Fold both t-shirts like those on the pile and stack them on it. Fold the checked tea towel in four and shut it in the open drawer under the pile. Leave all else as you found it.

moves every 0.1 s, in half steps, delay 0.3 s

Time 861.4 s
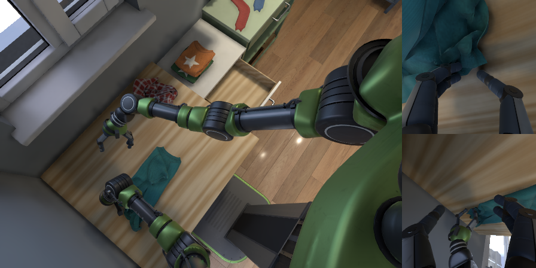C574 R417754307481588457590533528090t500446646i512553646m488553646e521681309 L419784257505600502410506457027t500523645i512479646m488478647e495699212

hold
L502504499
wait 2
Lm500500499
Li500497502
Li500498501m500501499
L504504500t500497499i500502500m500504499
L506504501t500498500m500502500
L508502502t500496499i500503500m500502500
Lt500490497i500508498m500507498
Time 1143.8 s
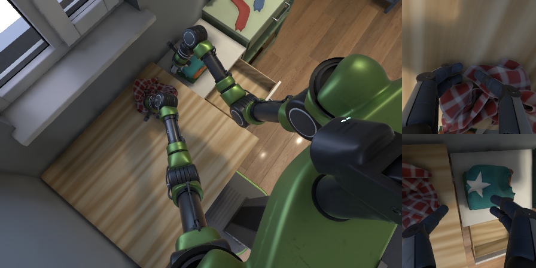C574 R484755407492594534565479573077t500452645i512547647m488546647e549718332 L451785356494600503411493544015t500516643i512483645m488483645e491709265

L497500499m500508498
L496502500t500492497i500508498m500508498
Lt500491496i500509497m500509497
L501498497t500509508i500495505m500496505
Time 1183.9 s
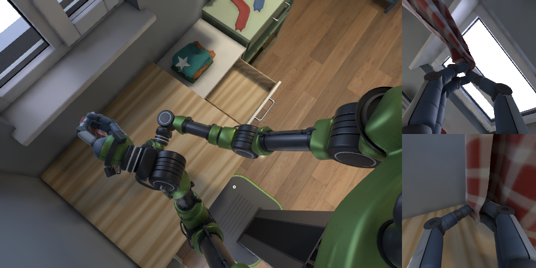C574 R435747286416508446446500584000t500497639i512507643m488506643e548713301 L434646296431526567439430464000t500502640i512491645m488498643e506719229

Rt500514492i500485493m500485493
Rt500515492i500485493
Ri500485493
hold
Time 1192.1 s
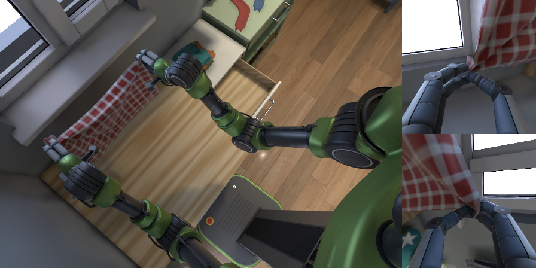C574 R454685366424526559480403516000t500497641i512505645m488504644e549712307 L393685289424526560509595471000t500502640i512491645m488498643e485713225

hold
hold
hold
hold
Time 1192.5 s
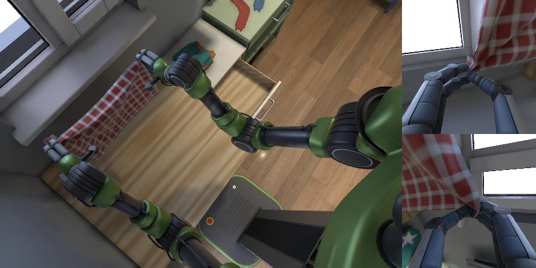C574 R454684367424526560480403516000t500497641i512505645m488504644e549712306 L393685289424526560509595471000t500502640i512491645m488498643e485713225

hold
hold
hold
hold
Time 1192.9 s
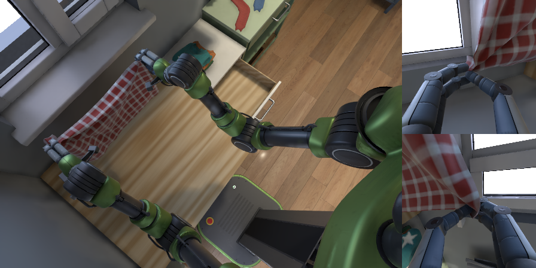C574 R454684366424526560480403516000t500497641i512505645m488504644e549712306 L393685289424526560509595471000t500502640i512491645m488498643e485713225

hold
hold
hold
hold
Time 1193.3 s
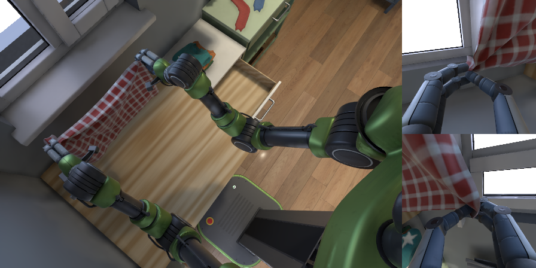C574 R454685366424526560480403516000t500497641i512505645m488504644e549712306 L393685289424526560509595471000t500502640i512491645m488498643e485713225

hold
hold
hold
hold
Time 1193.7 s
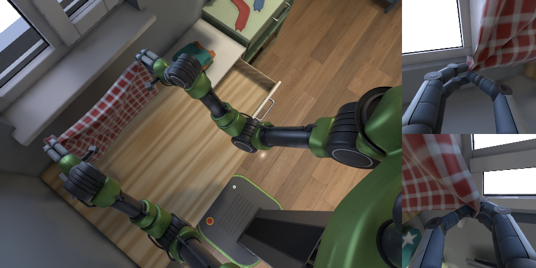C574 R454685366424526560480403516000t500497641i512505645m488504644e549712306 L393685289424526560509595471000t500502640i512491645m488498643e485713225

hold
R503498501
R504498502 L501498497
R505498504 L500498496
R507498503 L499498494
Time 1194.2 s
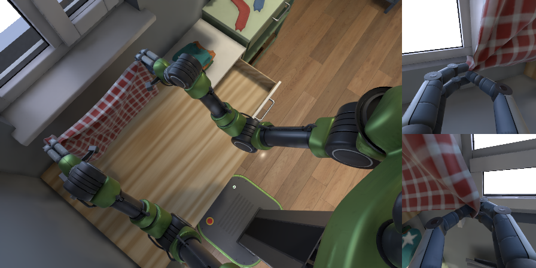C574 R454685366424526560480403516000t500497641i512505645m488504644e549712306 L393685289424526560509595471000t500502640i512491645m488498643e485713225

R507498503 L499496494
R507498503 L499496494
R507498503 L499498494
R508498505 L500498496
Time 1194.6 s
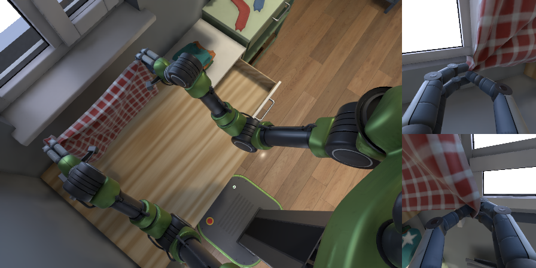C574 R454684367424526560480403516000t500497641i512505645m488504644e549712307 L392685289424526560509595471000t500502640i512491645m488498643e485713224

L500498496
R506498506 L500498496
R505500504 L499498494
R505498504 L499498494
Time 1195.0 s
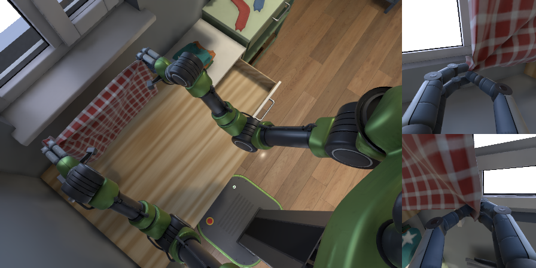C574 R455684368424526560480403516000t500497641i512505645m488504644e549712307 L392684288424526560509595471000t500502640i512491645m488498643e484713224

R507498503 L499498494
R507498503 L499498494
R507498503
hold
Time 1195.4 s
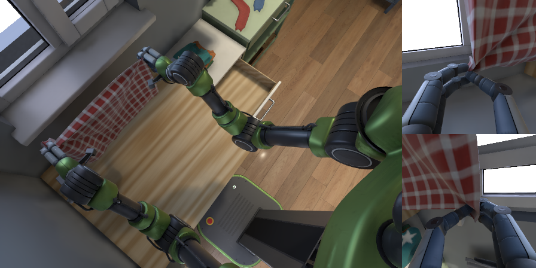C574 R456685369424526560480403516000t500497641i512505645m488504644e549712307 L391685287424526560509595471000t500502640i512491645m488498643e484713224

hold
hold
hold
hold
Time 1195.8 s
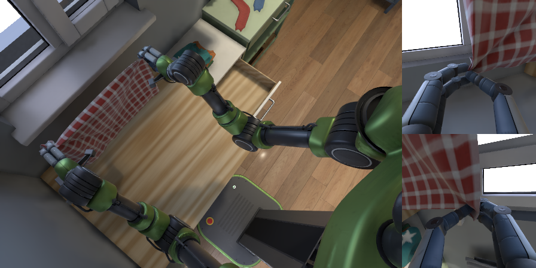C574 R456684369424526560480403516000t500497641i512505645m488504644e550712308 L391685287424526560509595471000t500502640i512491645m488498643e484713223

hold
hold
hold
hold
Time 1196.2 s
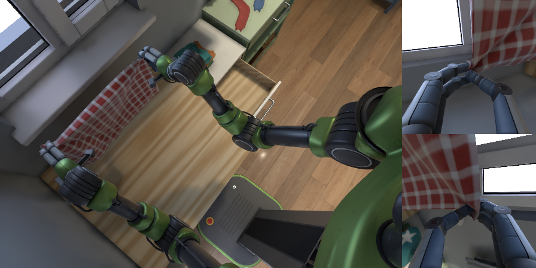C574 R456684369424526560480403516000t500497641i512505645m488504644e550712308 L391685286424526560509595471000t500502640i512491645m488498643e484713223

hold
hold
R494508506499498498500 L493508504499500498500
R486518511497498495500 L488518510495500496500
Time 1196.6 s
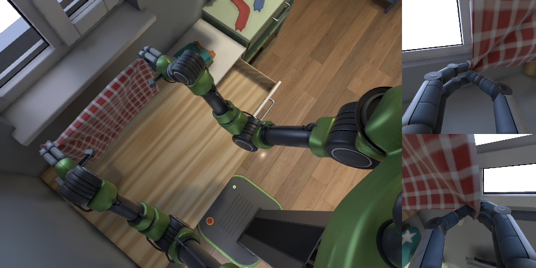C574 R456684369424526560480403516000t500497641i512505645m488504644e550712308 L391685286424526560509595471000t500502640i512491645m488498643e484713223

R481526514496498493500 L482526513494500494500
R482530513493500493500 L485530514494500494500
R488532510493500493500 L489532509493498493500
R494534506493500493500 L494534506493498493500
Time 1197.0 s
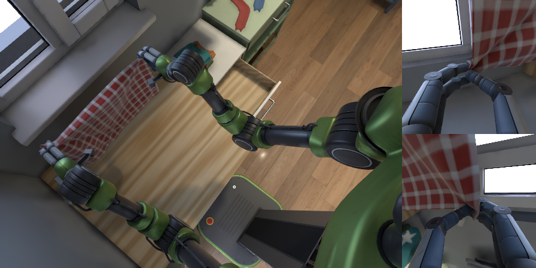C574 R455686370424527559479404517000t500497641i512505645m488504644e549712308 L390686287425527560510595470000t500502640i512491645m488498643e483712224

R501536502495500492500 L500536500495500492500
R506540499495500492500 L505540497495500492500
R510542494495500492500 L510542494495500492500
R514544492493500493500 L514544492493500493500
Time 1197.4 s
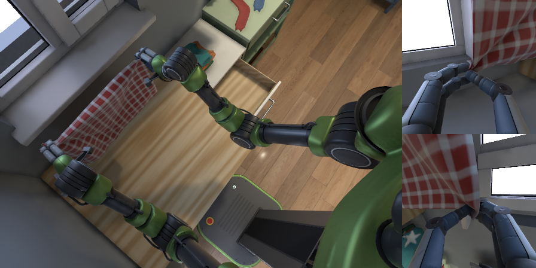C574 R452691372425532558475405520000t500498641i512505645m488504644e548711309 L387691289425532558514593467000t500502640i512491645m488498643e482711225

R516542488493500493500 L516542488493500493500
R519540486493500493500 L519540486493500493500
R524538482496500493500 L526536481495500492500
R529536479496500493500 L531534478496500493500
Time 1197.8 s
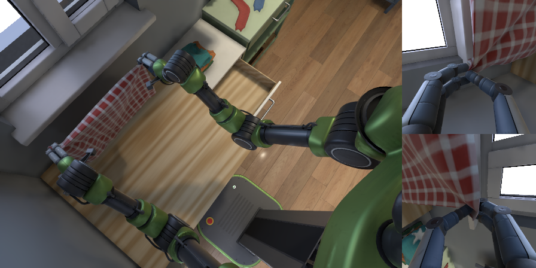C574 R453699372427539557469408524000t500498641i512505645m488504644e549712309 L388700289427538557519591463000t500502640i512491645m488498643e484712224

R535534476495500492500 L533532474496500493500
R537532472493500493500 L537534472493500493500
R539534471493500493500 L537534472493500493500
R539534471493500493500 L539534471493500493500
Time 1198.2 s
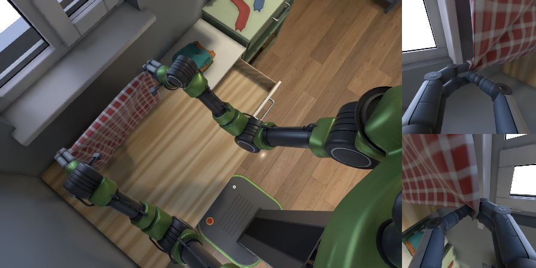C574 R457707369429544555465410527000t500498641i512505645m488504644e553714306 L392707286429544555523589460000t500502640i512491645m488498643e487715222

R539534471495500492500 L537534472495500492500
R537536472496500493500 L537536472495500492500
R537538472t500515492 L537536472495500492500
R537538472496500498500 L539536471494500494500
